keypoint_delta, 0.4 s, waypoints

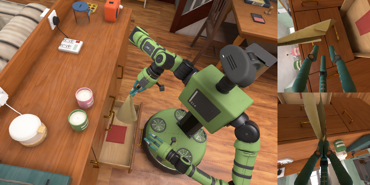R 63 693 444, -49 85 -19, 44 5 -90, 4. L 186 947 311, -69 26 68, 42 91 7, 33. Camera 1383, 11 83 54, 99 -13 0

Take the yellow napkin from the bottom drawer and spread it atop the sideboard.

R500500500502500496498500504 L481507604445477448453482414
